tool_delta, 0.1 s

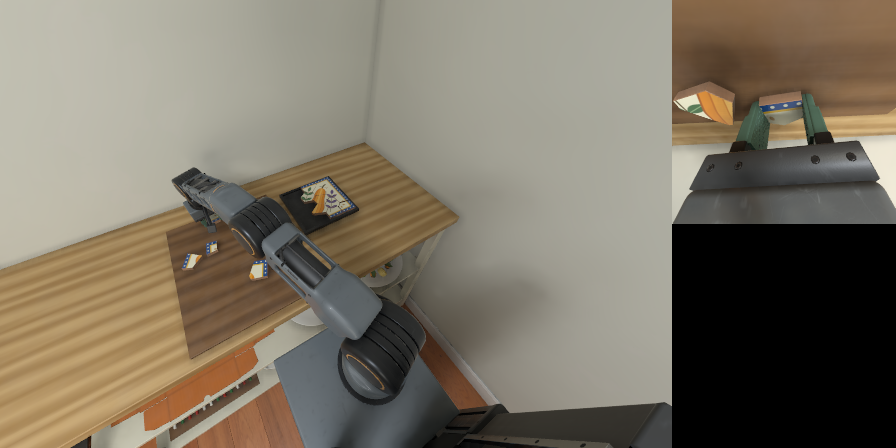R -434 620 551, -16 97 19, -76 0 -65, 42. Base. Camera 646, 0 76 64, 100 0 0

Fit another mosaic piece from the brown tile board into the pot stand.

R505500486498500492496 B500500500
